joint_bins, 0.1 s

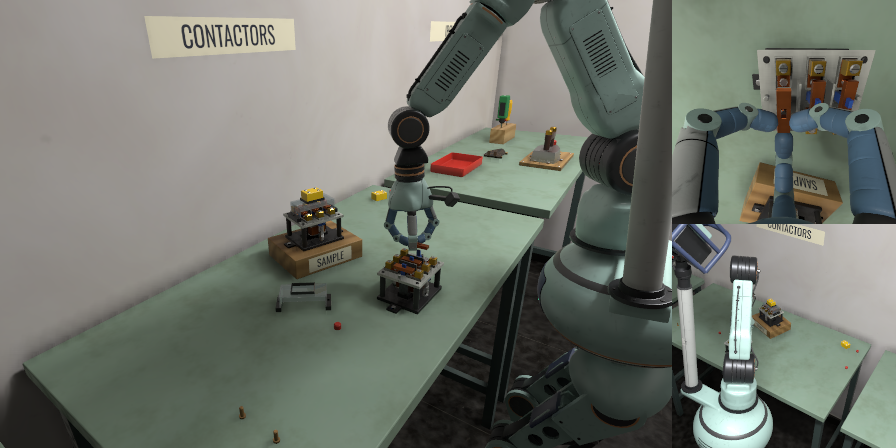R joints -33 17 122 -2 39 -25, 307 219 99, -9 0 -100, 51 86 -4, 12, tips 0 -15 132, 12 7 132, -11 6 132. Torso joints 286. Base. Camera -38 963 512, 54 -74 -41, -81 -58 -3

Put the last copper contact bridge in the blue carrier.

124 129 128 120 128 138 0 128 128 128 128 128 128 128 128 128 128 128 128 128
